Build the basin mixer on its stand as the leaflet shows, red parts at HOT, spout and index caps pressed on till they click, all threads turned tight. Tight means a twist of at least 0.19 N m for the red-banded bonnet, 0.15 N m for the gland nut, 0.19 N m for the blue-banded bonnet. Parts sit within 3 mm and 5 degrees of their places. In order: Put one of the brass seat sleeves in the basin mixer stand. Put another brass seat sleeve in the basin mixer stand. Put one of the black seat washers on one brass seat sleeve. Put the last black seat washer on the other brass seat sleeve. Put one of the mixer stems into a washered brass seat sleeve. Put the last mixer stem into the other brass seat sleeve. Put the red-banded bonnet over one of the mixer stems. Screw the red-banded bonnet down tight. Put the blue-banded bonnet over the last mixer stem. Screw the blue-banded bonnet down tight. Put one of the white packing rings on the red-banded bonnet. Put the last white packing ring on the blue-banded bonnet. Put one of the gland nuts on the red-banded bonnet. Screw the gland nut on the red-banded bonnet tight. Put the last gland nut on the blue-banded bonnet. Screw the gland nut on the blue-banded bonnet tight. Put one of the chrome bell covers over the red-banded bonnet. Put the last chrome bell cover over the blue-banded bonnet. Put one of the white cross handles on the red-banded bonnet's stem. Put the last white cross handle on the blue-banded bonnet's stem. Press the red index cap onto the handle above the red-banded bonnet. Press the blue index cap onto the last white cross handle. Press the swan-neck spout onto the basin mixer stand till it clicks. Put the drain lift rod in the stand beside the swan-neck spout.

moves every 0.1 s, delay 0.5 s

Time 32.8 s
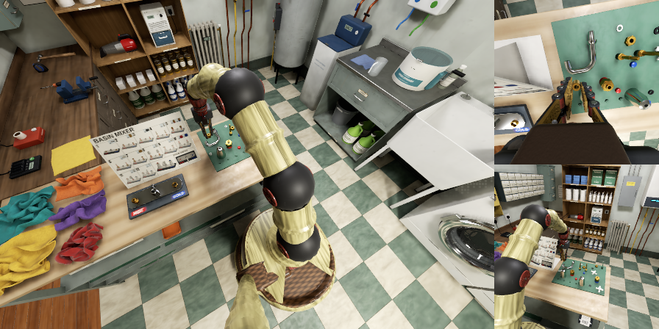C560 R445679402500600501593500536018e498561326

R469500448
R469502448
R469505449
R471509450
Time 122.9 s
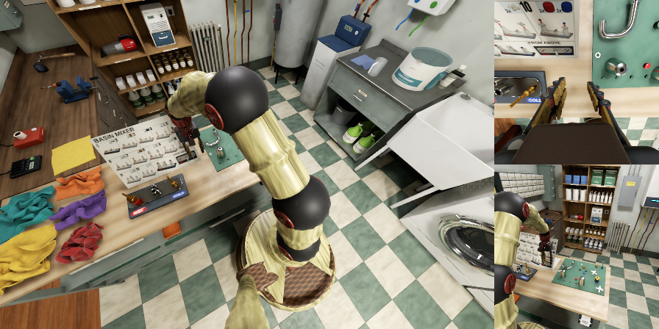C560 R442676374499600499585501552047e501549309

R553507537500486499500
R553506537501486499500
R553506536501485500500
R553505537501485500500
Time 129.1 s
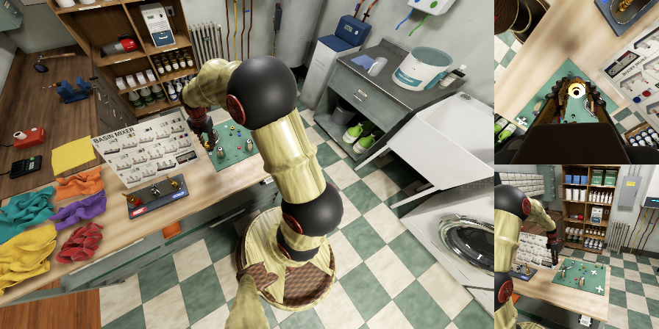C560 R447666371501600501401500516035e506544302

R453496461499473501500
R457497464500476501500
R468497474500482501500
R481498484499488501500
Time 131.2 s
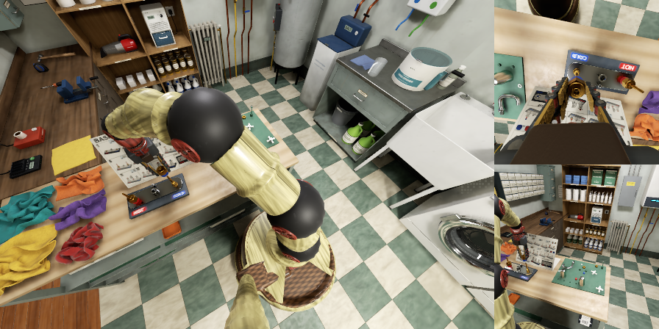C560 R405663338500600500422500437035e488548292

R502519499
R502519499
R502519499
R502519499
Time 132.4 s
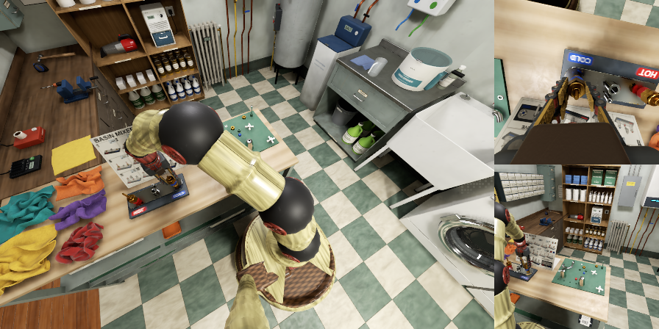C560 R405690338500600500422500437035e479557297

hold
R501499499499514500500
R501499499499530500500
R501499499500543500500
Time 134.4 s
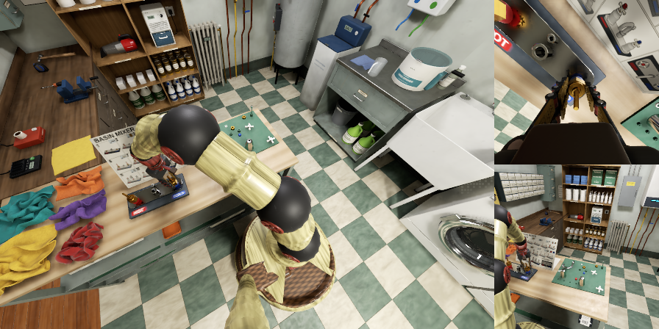C560 R404695338499600500539501592035e477560298

R502499499501557499500
R502498499500557499500
R502498499500557499500
R502498498500557499500
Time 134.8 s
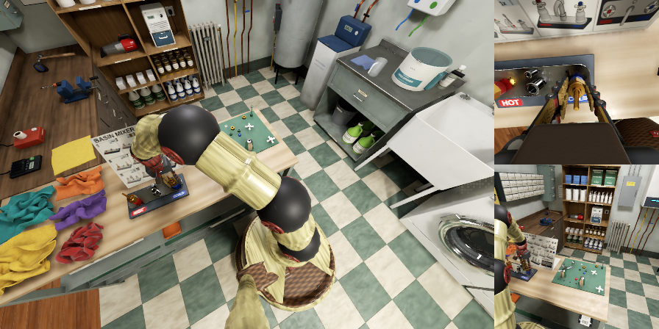C560 R404695338499600500596501530035e477560298

R502498498500557499500
R502498498500557499500
R502498498500554499500
R502498498500542499500
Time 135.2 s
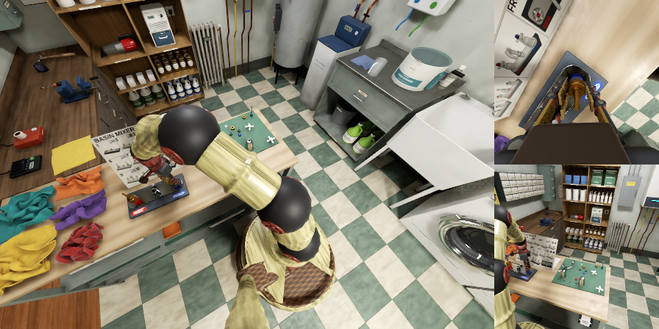C560 R405695338499600500585501447035e477560298

R502498499500528499500
R502498499500514499500
R502498499500505499500
hold
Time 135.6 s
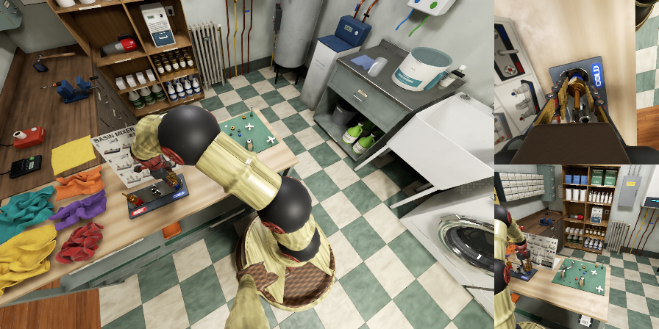C560 R405695338499600500515500401035e477560298

hold
R502499499500499500512
Re491501505
hold
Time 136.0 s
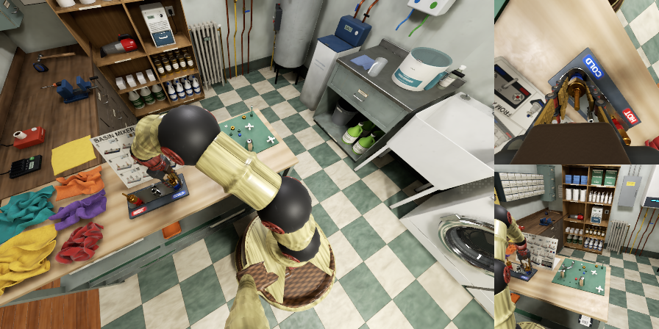C560 R405695338500600500479500402035e477560298

hold
R500497499500500500500
hold
R501498500500497500500
R501498500500485500500
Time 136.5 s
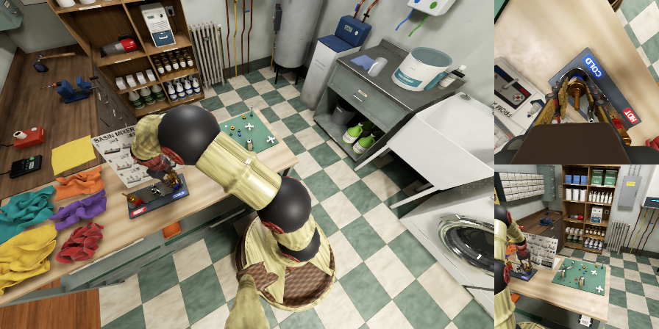C560 R405695338499600500479500402035e477560298

R501498500500471500500
R501498500500458500500
R502498500500448500500
R502498500499443501500
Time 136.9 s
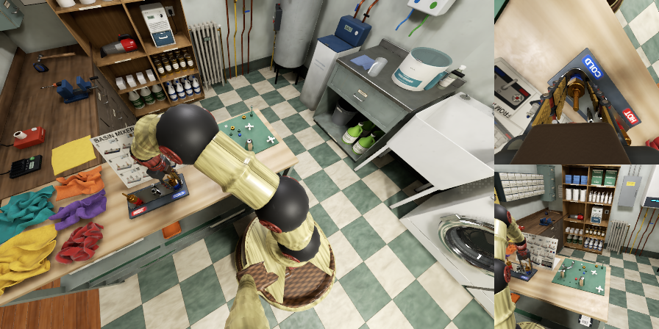C560 R405696338500600500479500402047e476560298

R502498500499442501500
R501498500500442500500
R501498500500442500500
R501498499500443500500
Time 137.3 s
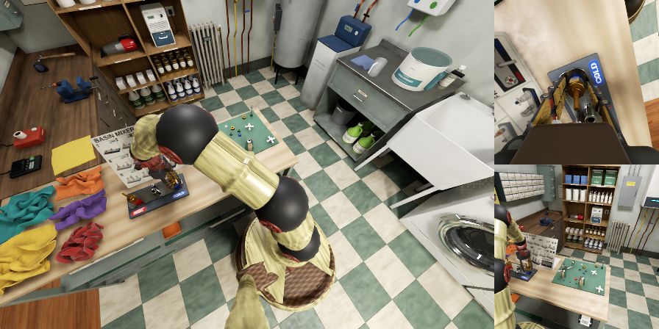C560 R405696338500600500519500402047e476560298

R501498499500443500500
R501498499499442500500
R501498500499442500500
R501498500500443501500
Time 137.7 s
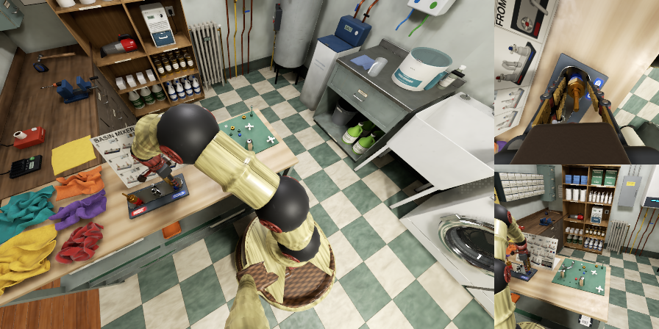C560 R405696338500600500587500451047e476560298

R501498499500443501500
R502498499500442500500
R501498499500442500500
R501499499500443500500
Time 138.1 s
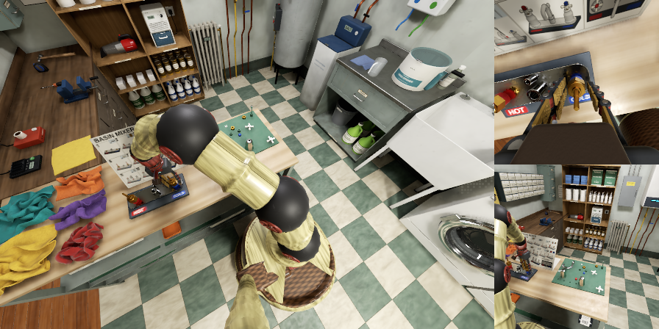C560 R405696338500600500593500536047e476560299

R501499499500443500500
R502498499500442500500
R502498500499442500500
R502498500499443500500
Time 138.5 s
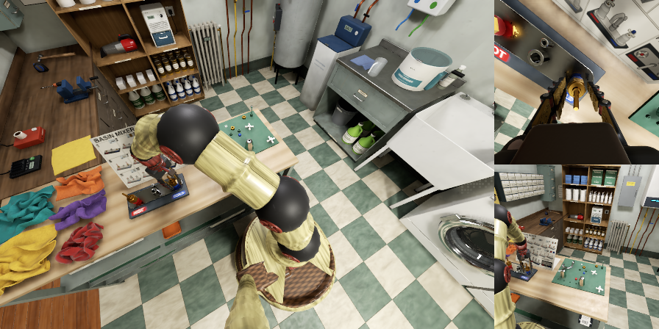C560 R404695338500600500532500595047e476560298

R501498499500443501500
R501498499500443501500
R502498499500446500500
R502498499500457500500
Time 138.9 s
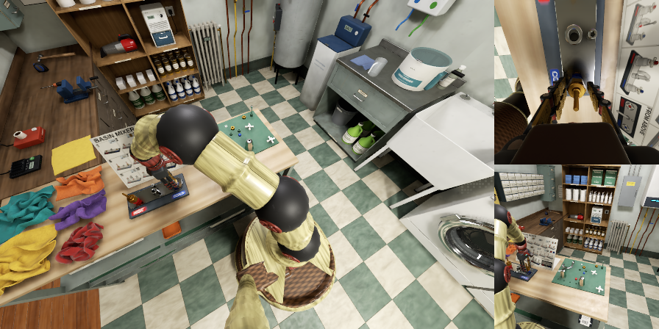C560 R404696338500600500448500586047e476560298

R501498499500471500479
R501498500500486500500
Re495500503
hold
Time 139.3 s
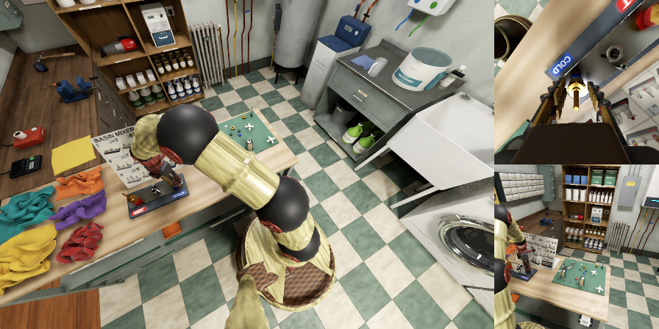C560 R404696338500600500401500516047e476560298

hold
hold
hold
hold
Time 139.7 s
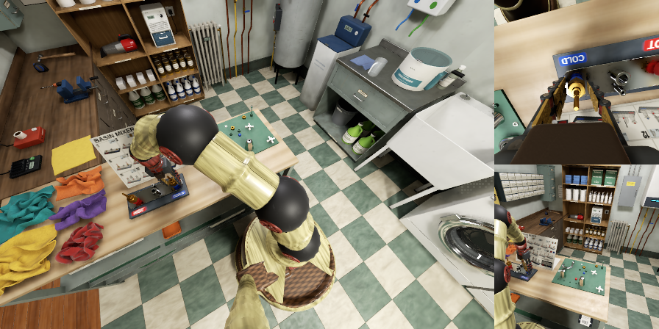C560 R404696338500600500405500470047e476560298

R502498499500502500500
R502498499500514500500
R502498499500529500500
R502498499500543500500
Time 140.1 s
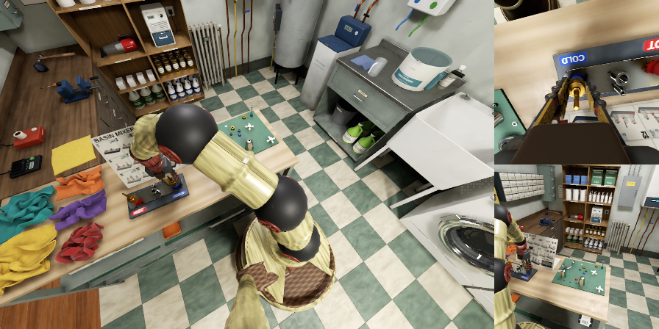C560 R405696338500600500405500470035e476560299

R501498499500553500500
R501498499500557500500
R501498499501557500500
R501498499501557500500
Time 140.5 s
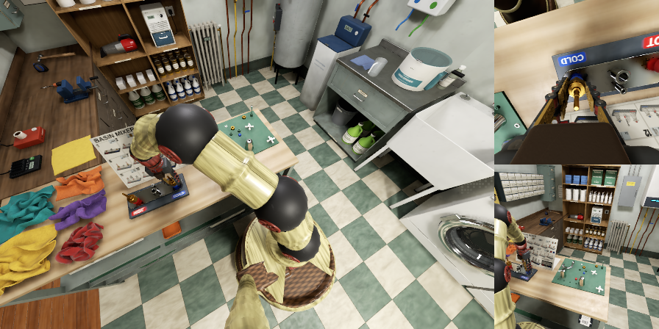C560 R405696338500600500402500478035e476560298

R501498499501558500500
R501498499500558500500
R501498500500558500500
R501498500501558500500
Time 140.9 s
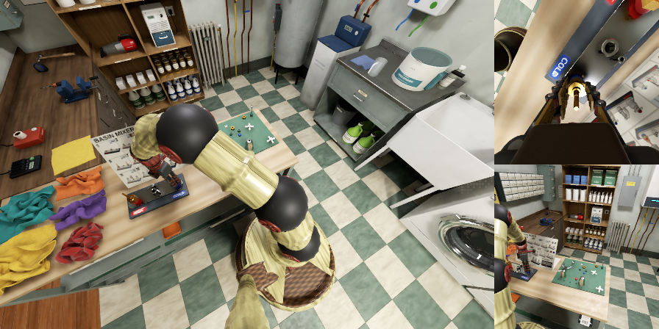C560 R405696338500600499413500550035e476560299

R501498500501558500500
R501498500500557499500
R501498500501557499500
R501498500501558500500
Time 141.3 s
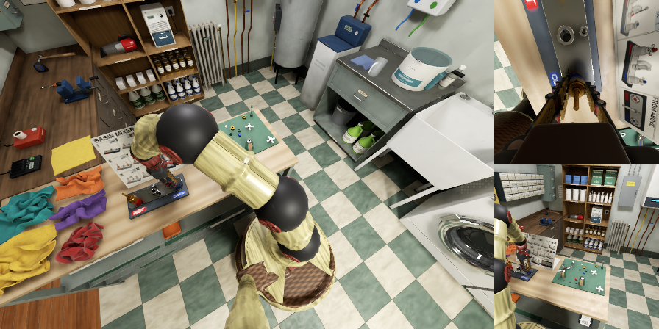C560 R405696338500600500483500599035e476560298

R501498500501558500500
R501498500501558499500
R501498500501558499500
R502498500501557499500
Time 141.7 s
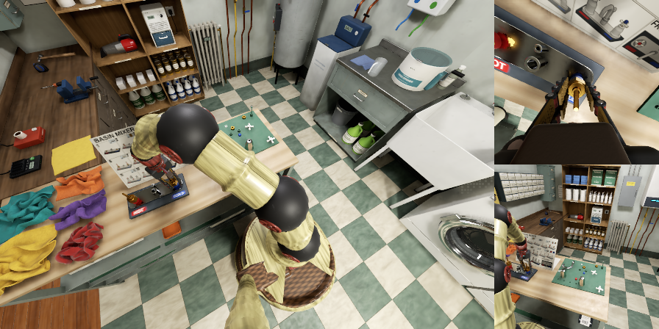C560 R404696338499600499565501576035e476560299

R502498500501557499500
R502498499501558499500
R502498499500558499500
R502498499500557499500
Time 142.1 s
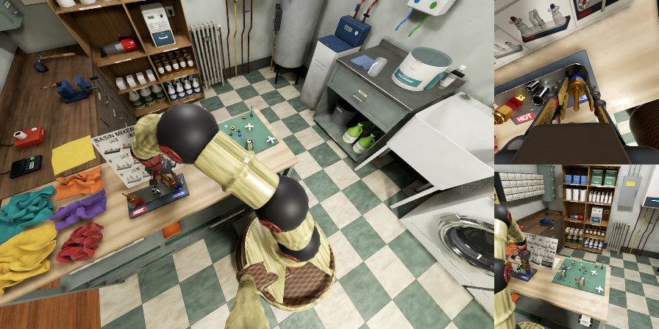C560 R404696338499600500600501499035e476560299

R502498499500554499500
R502498499500543499500
R502498499500529499500
R502498499500515499500
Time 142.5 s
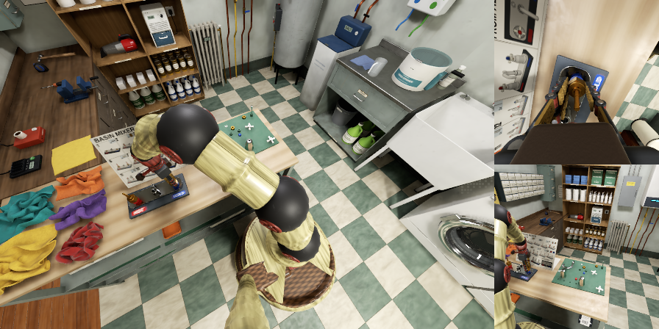C560 R405696338499600500564500423035e476560299

hold
hold
R502498499500500499512
hold
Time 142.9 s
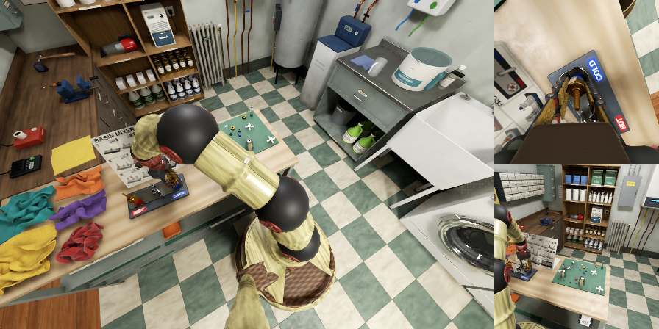C560 R405696338499600500491500400035e476560298

hold
hold
hold
hold
R501498500500497500500
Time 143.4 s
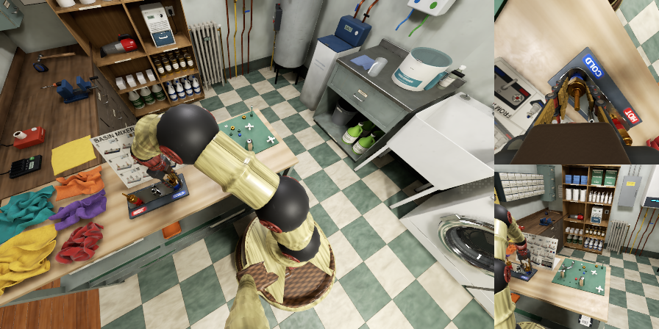C560 R405696338499600500478500402035e476560298

R501498500500485501500
R501498500500471501500
R502498499500458500500
R501498499500448500500
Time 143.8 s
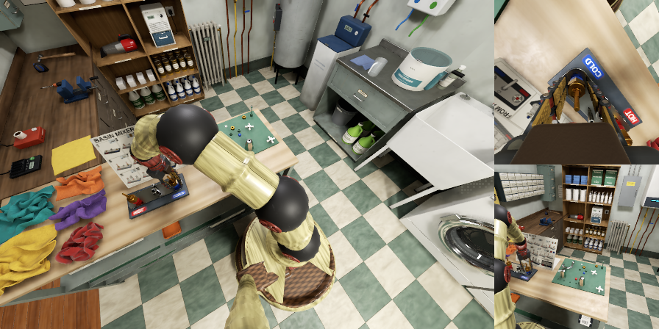C560 R405696338500600500478500402047e476560299

R501498499500443500500
R501498500500442500500
R502498500499442500500
R502498500499443500500
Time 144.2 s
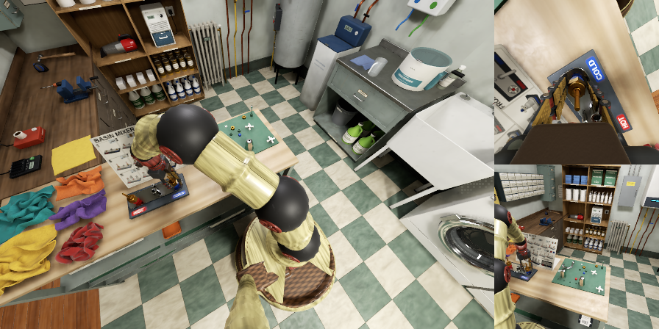C560 R405696338500600500501500400047e476560299

R501498500500443501500
R501498499500442501500
R502498499500442500500
R501499499500443500500
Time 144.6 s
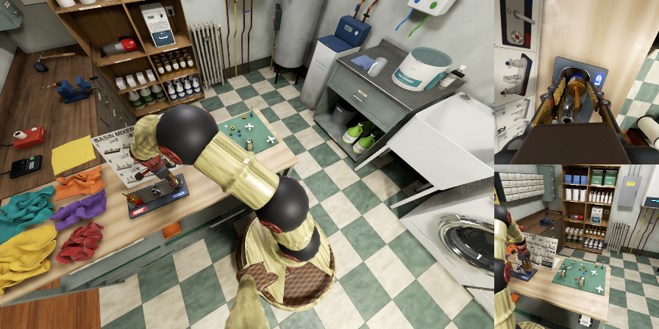C560 R404696338500600501574500433047e476560298

R501499499499443500500
R501498499499442500500
R501498500500442500500
R502498500500442500500
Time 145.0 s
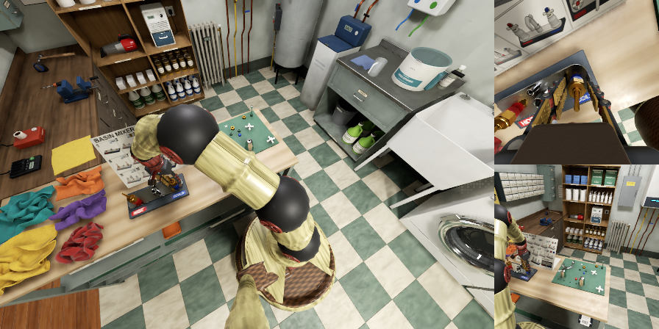C560 R404696338499600500597501525047e476560298

R502498499500443500500
R501498499500443501500
R501498499500442501500
R502498500500442500500
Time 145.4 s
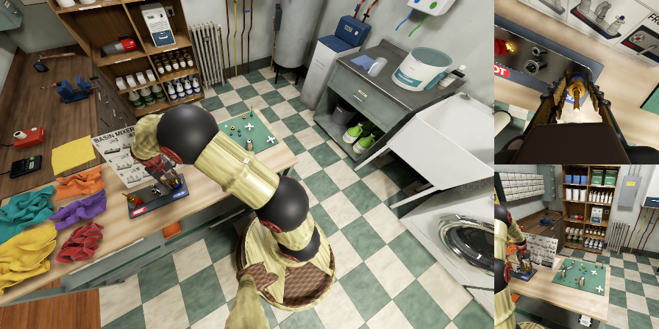C560 R404696338500600500553501585047e476560299

R502498500500443500500
R501498499499443500500
R501498499499443500500
R501498499500446500500
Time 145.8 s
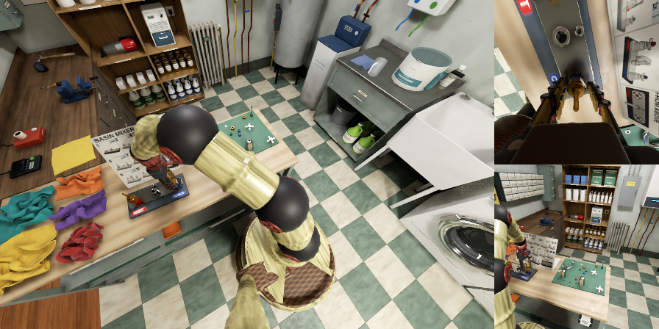C560 R404696338500600500469500595047e476560298

R501498500500457501500
R502498499500471501479
R502498499500486500500
R501498499500496500500
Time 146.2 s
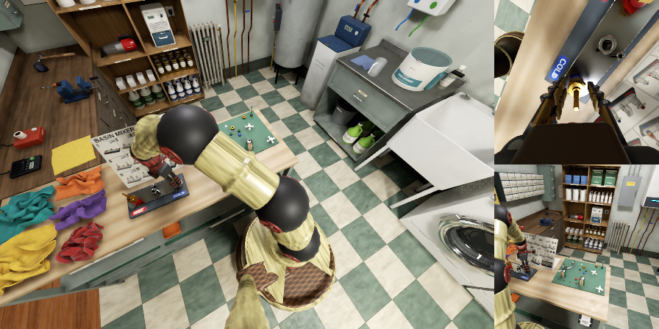C560 R404696338500600500407500537047e476560299

hold
hold
hold
hold
